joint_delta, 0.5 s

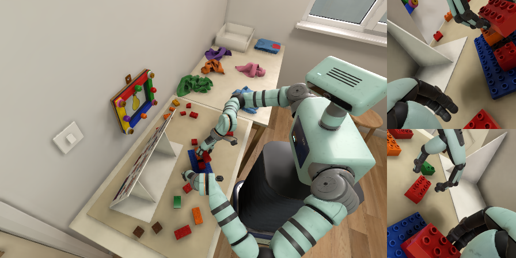R joints 67 31 -49 111 71 -101 75, 503 16 88, 0 -1 -100, 83 55 0, 26, tips 13 20 104, 18 59 105, 3 59 105. L joints 54 55 -38 106 84 -75 30, 552 160 60, 0 0 -100, -73 68 0, 41, tips 13 -12 104, 17 -67 105, 3 -66 105. Torso joints 166. Base. Camera 539 528 868, 4 -65 -76, -99 -14 6

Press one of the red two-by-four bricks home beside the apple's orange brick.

R523435469445455432649485t502521494i499486496m500492497 Lt500500500i500499500m500500500 B500500500
